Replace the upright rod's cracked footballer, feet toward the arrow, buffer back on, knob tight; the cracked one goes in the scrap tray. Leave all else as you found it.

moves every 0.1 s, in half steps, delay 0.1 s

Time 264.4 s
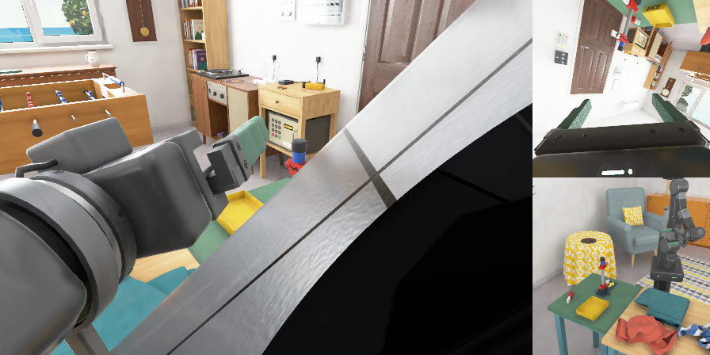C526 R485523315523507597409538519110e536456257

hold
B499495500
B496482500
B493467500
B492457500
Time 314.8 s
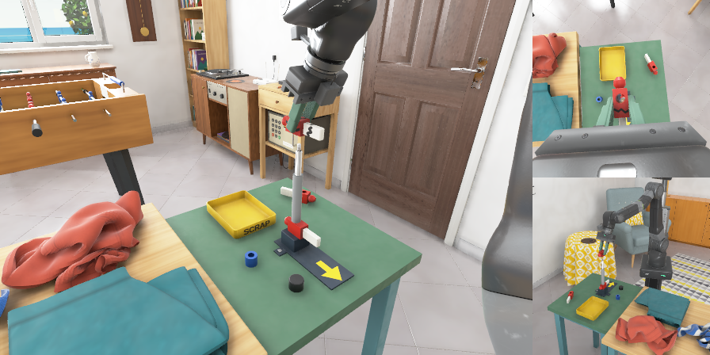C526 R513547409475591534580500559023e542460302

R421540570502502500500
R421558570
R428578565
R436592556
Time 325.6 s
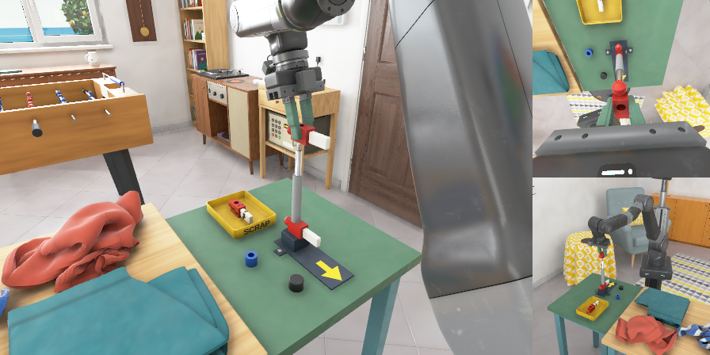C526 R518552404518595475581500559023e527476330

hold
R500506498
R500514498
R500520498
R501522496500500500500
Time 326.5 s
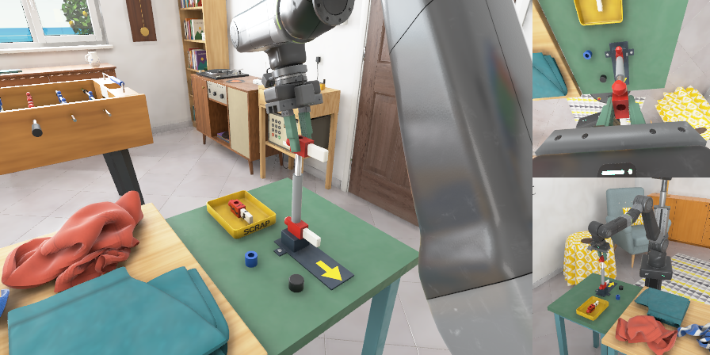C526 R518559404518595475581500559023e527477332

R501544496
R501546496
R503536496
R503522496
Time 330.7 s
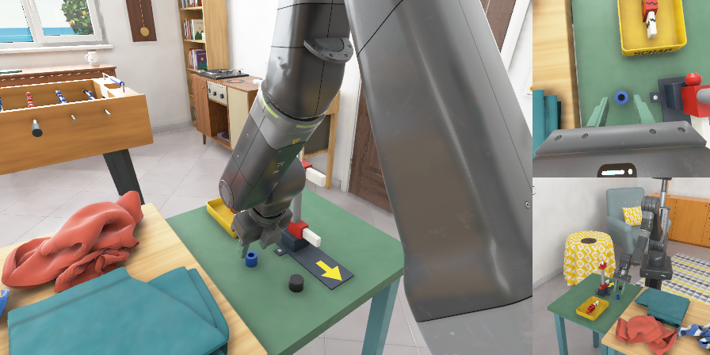C526 R491612390478592533582500557044e515478326

R498526502
R498520500
R500512500
hold
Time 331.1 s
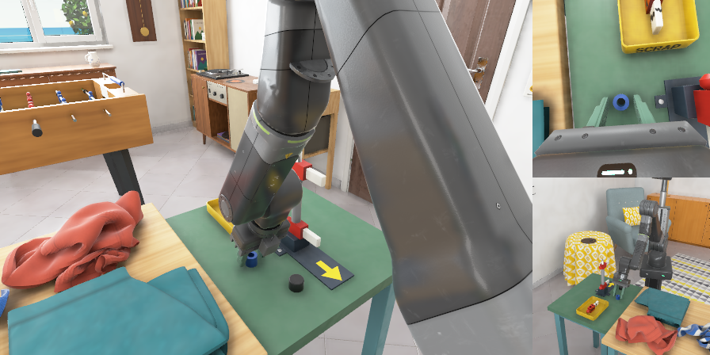C526 R490619391478592533582500557044e512482330

hold
R500498498500500500460
R500498498500500500460
R500498498500500500460
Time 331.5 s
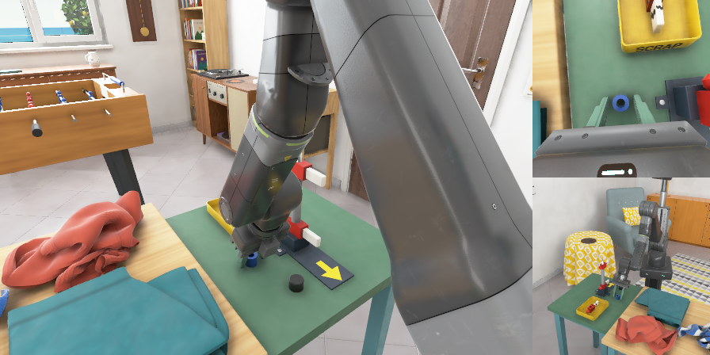C526 R490620391478592533582500557044e512483331

hold
R500498498500500500475
hold
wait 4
R502472498
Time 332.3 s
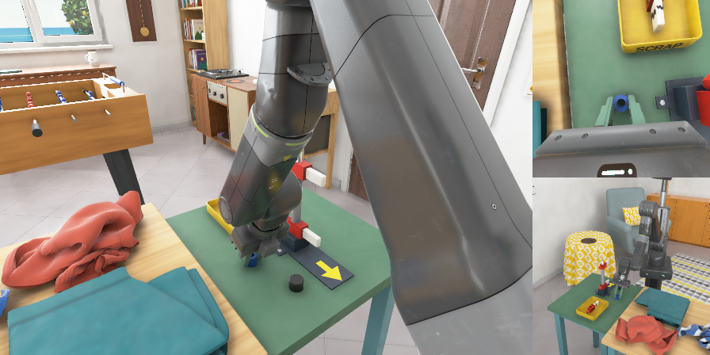C526 R490620391478592533582500557025e511483331

R504442499
R510410502500506500500
R515388507500512500500
R520374512500516500500
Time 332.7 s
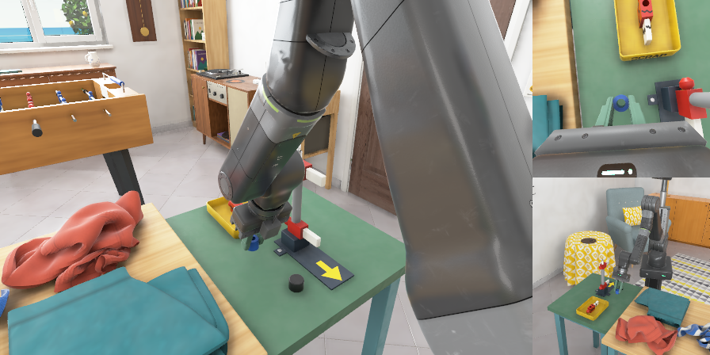C526 R491605392479592533584500554025e517476324

R524372514500516500500
R526370517500518500500
R529370517500518500500
R535372520500518500500
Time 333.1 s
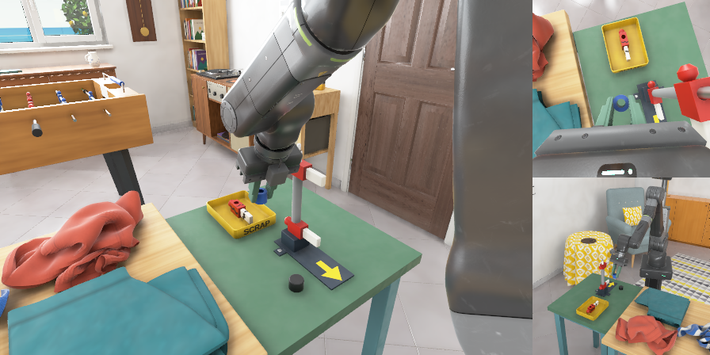C526 R497574395483592536591500542025e531463305

R542378526500518500500
R553392534500516500500
R562412539500516500500
R561446537500514498500
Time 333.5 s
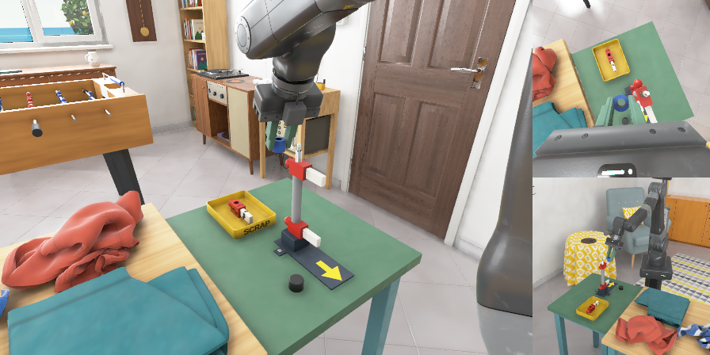C526 R507553401487592537595501531025e537460299

R549480531500510498500
R531514520
R515530507
R504522499
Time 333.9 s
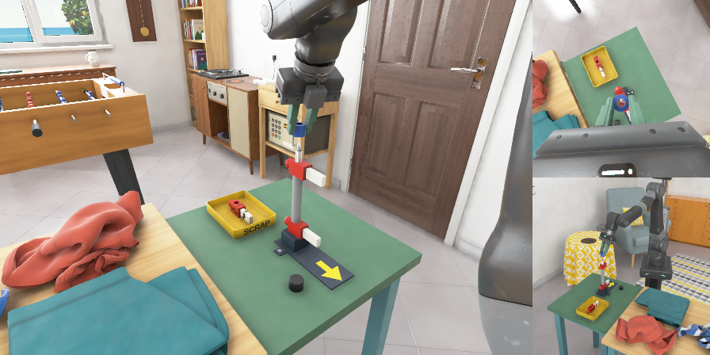C526 R516550407490592538597500526025e540460301

hold
hold
hold
R500506498
R500514498
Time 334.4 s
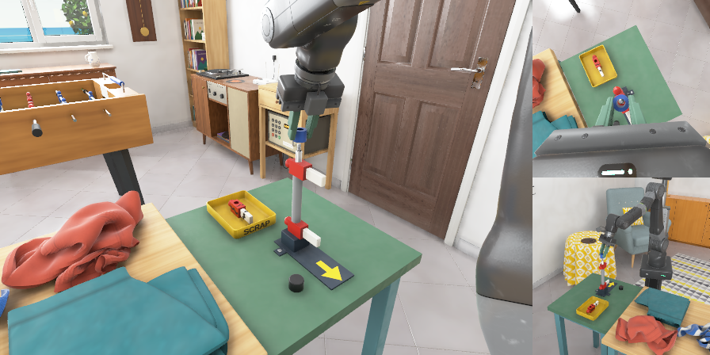C526 R516552407490592538597500526025e539461302

R498520498
R498524498
R500520498
R500516498
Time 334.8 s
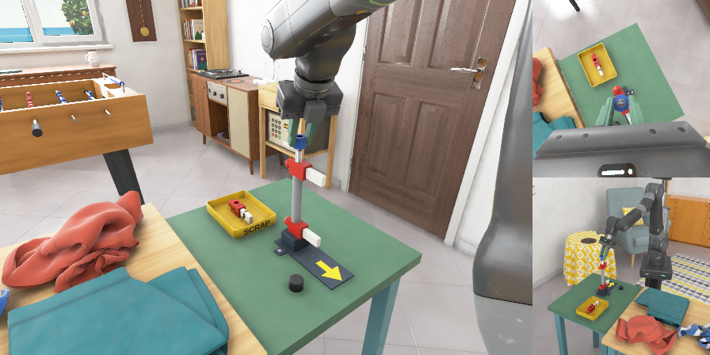C526 R516557407490592538597500526025e539461304

R501518496
R500526498
R500522500
R500516498
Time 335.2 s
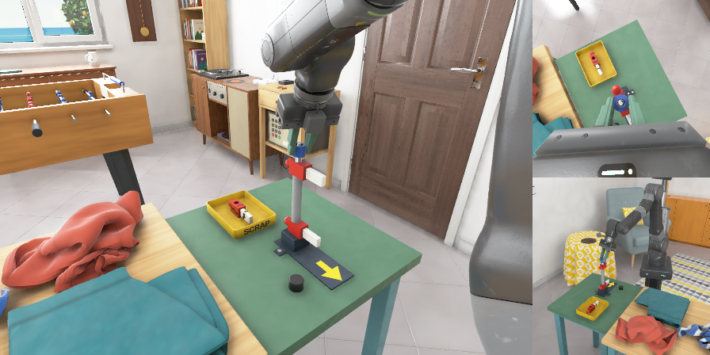C526 R516562407490592538597500526025e538462306

hold
hold
hold
R500498498500500500521
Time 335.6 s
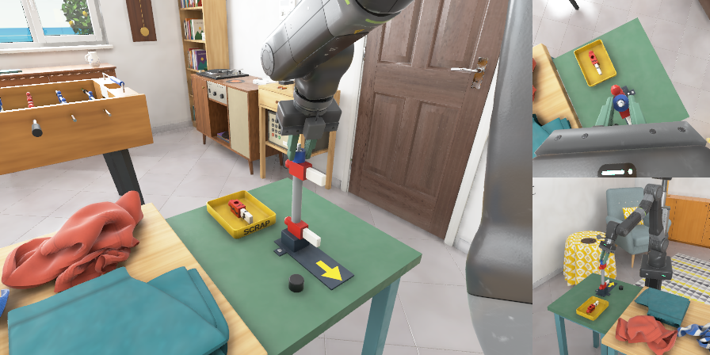C526 R516564407490592538597500526025e537462307

hold
hold
hold
hold
hold
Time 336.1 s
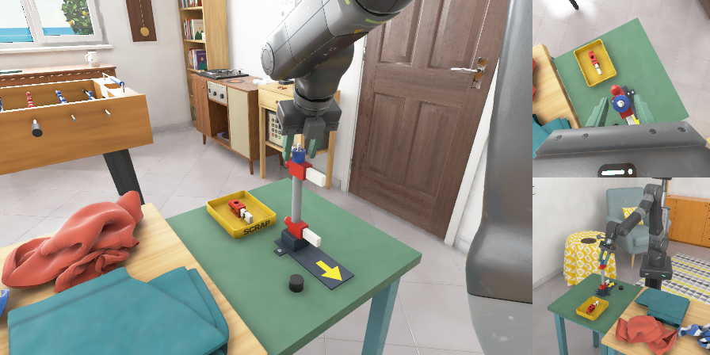C526 R516563407490592538597500526046e537462307

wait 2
R501476492
R501454482500498500500
R494448466498490500500
R482460452496480499500
R465488431490458496500
